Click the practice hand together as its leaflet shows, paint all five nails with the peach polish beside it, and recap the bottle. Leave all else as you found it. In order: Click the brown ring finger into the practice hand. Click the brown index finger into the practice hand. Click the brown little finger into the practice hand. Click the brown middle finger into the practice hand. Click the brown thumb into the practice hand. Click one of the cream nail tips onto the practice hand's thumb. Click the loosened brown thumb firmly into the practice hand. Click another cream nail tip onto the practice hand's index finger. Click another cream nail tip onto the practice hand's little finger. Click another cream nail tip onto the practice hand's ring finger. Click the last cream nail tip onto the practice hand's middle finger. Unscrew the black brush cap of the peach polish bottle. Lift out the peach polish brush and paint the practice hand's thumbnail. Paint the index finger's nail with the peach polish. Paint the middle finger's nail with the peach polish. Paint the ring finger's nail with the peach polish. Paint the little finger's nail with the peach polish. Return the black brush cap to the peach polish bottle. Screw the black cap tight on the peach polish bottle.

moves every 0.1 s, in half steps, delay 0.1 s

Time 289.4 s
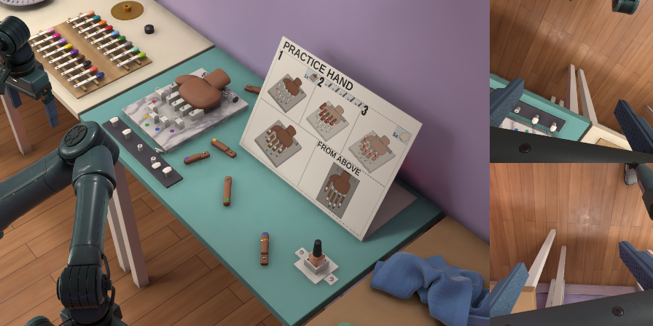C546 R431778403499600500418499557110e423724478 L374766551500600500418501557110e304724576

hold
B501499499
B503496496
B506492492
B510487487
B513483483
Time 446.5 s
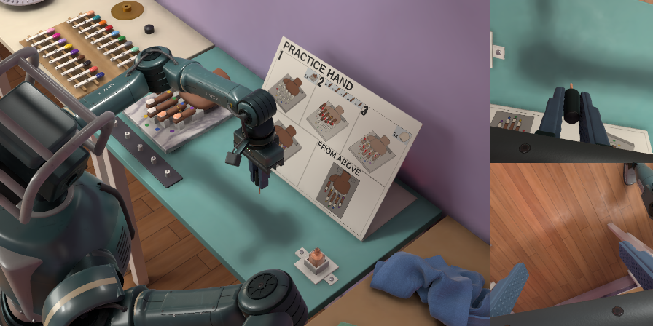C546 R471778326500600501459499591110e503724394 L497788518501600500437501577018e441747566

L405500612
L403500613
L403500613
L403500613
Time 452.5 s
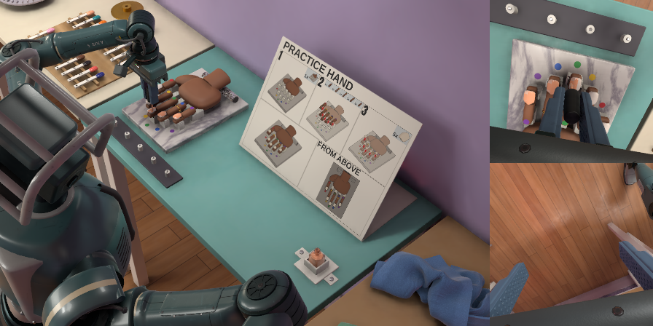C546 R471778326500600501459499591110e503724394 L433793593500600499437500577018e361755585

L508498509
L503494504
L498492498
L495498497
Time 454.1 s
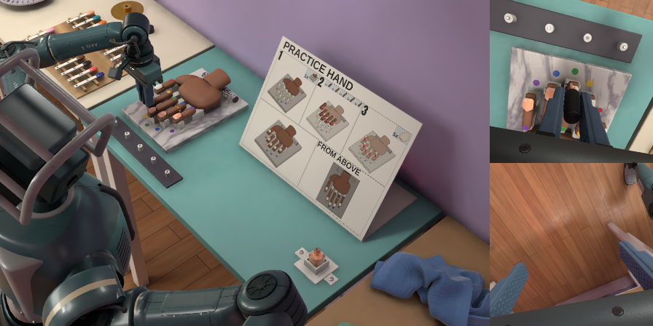C546 R471778326500600501459499591110e503725394 L430792591500600500437500577018e357755584

L496504515
L499508506
L505506505
L511502508
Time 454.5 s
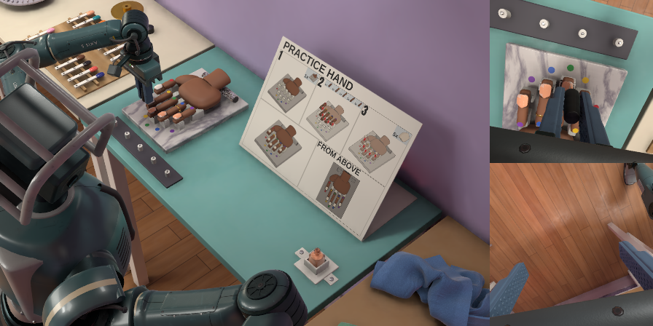C546 R471778326500600501459499591110e503724394 L429793593500600500437500577018e357755584

L516502512
L516504512
L516504512
L514504512
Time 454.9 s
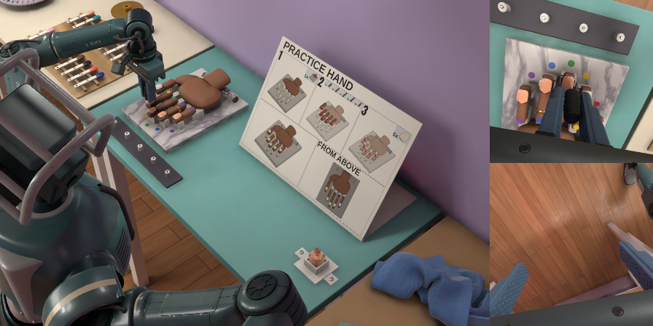C546 R471778326500600501459499591110e503724394 L431792595499600499437500577018e360755585

L509500507
L504494501
L500494498
L497498496
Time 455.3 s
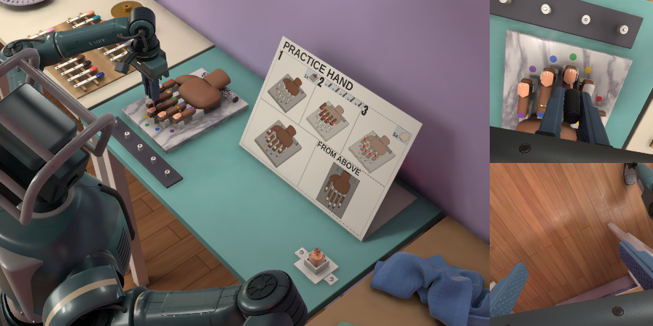C546 R471778326500600501459499591110e503725394 L433792596500600500437500577018e361755585

L495504497
L496508499
L493506497
L491502491
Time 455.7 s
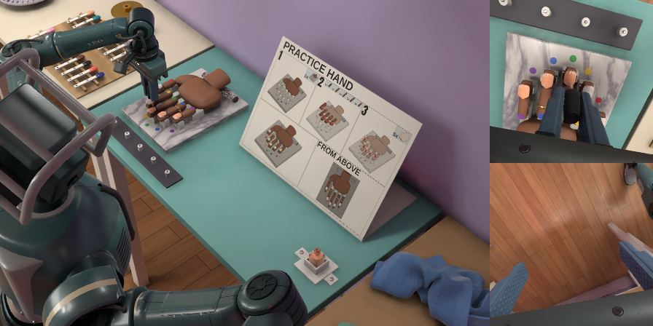C546 R471778326500600501459499591110e503724394 L433792596500600500437500577018e360755585

L486504488
L486504486
L486504486
L486504488
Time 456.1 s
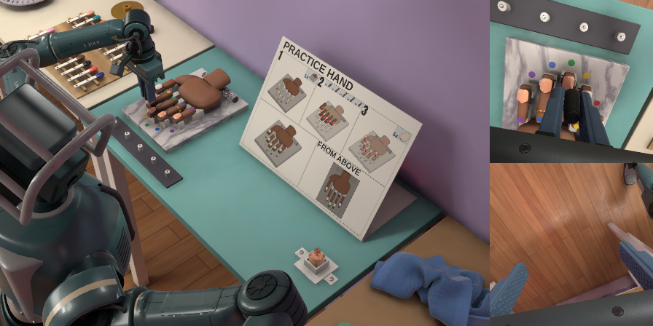C546 R471778326500600501459499591110e503724394 L431792594501600501437500577018e358755584

L491500491
L500492498
L518480509
L531474515
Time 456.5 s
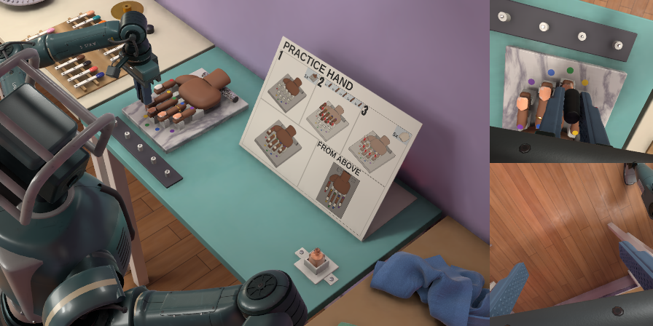C546 R471778326500600501459499591110e503725394 L429792593500600500437500577018e357755583

L524482510
hold
hold
L500500500
